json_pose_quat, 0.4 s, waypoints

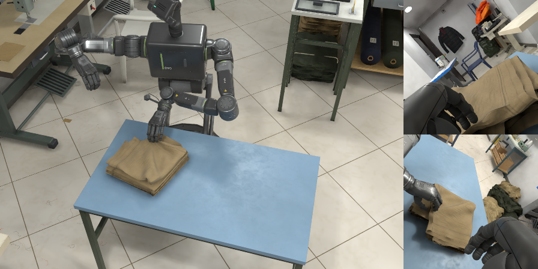R 405 -327 343, 0 0 -100, 63 78 0, 34, tips 15 22 124, 21 72 125, 4 71 125, -13 72 122, -27 74 109. L 462 -68 79, 46 -10 -88, -86 19 -47, 21, tips 16 -29 123, 20 -65 124, 4 -64 125, -12 -62 121, -28 -62 109. Base. Camera 1932 336 1565, -71 -8 -70, -11 99 -1
{"right": {"position": [0.405, -0.327, 0.343], "rotation": [0.000, 0.334, 0.943, -0.002], "gripper": 0.034, "thumb": [0.015, 0.022, 0.124], "index": [0.021, 0.072, 0.125], "middle": [0.004, 0.071, 0.125], "ring": [-0.013, 0.072, 0.122], "little": [-0.027, 0.074, 0.109]}, "left": {"position": [0.462, -0.068, 0.079], "rotation": [0.153, -0.610, 0.755, -0.188], "gripper": 0.021, "thumb": [0.016, -0.029, 0.123], "index": [0.020, -0.065, 0.124], "middle": [0.004, -0.064, 0.125], "ring": [-0.012, -0.062, 0.121], "little": [-0.028, -0.062, 0.109]}, "base": [0.000, 0.000, 0.000]}

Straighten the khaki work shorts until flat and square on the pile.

{"right": {"thumb": [0.014, 0.022, 0.124], "index": [0.021, 0.071, 0.125], "ring": [-0.013, 0.071, 0.122]}, "left": {"position": [0.461, -0.065, 0.110], "rotation": [0.151, -0.608, 0.756, -0.188], "gripper": 0.027, "thumb": [0.015, -0.025, 0.124], "index": [0.021, -0.069, 0.125], "middle": [0.004, -0.068, 0.125], "ring": [-0.012, -0.069, 0.121], "little": [-0.028, -0.071, 0.109]}}
